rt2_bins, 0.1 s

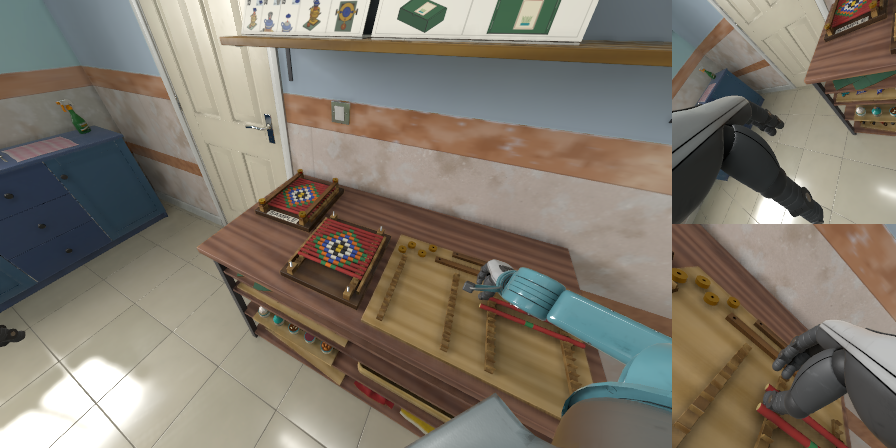R 311 -521 903, 11 -11 -99, 64 -75 15, 27, tips 15 26 124, 24 68 125, 6 68 126. L 367 336 1105, 0 0 -100, -100 0 0, 96, tips 15 12 123, 21 -106 124, 4 -106 125. Base. Head -22 41. Camera 127 -31 1432, 70 -28 -65, -37 -93 0

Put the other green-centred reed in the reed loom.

0 113 117 128 129 129 128 185 128 128 128 128 128 128 128 128 128 128 128 128 128 128 128 0 128 128 128 128 128 128 128 128 128 128 128 128 128 128
